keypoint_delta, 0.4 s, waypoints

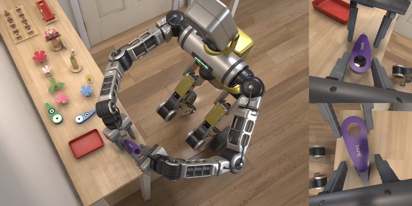R -101 1225 438, 34 89 -31, -67 0 -74, 56. L -52 1206 391, -59 62 52, 66 0 75, 44. Base. Camera 1272, 1 89 45, 100 -1 0

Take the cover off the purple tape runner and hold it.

R492501507536466468537467467 L507496465461500467492499469 B500500500
